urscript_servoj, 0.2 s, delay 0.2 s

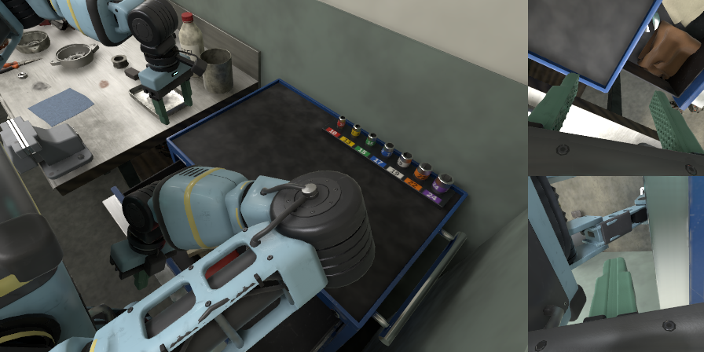R joints 115 14 -118 133 108 -56 15, 162 -54 144, -41 -1 -91, 91 -1 -41, 0. L joints 125 41 -104 107 106 -86 -12, 439 188 290, 0 1 -100, -97 -25 0, 73. Torso joints 496. Base. Camera 188 -381 761, 44 45 -78, 73 -69 1
servoj([2.0048, 0.2506, -2.0589, 2.3206, 1.8809, -0.9701, 0.2543]) # right
rq_move(255) # right
servoj([2.1753, 0.7156, -1.8136, 1.8699, 1.8426, -1.5086, -0.2037]) # left
rq_move(86) # left
set_torso([0.496])
set_base([0.000, 0.000, 0.0000])

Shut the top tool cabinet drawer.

servoj([1.9801, 0.2324, -2.0874, 2.3203, 1.8315, -0.9453, 0.2809]) # right
servoj([2.1910, 0.6979, -1.8316, 1.8108, 1.8581, -1.5093, -0.2240]) # left
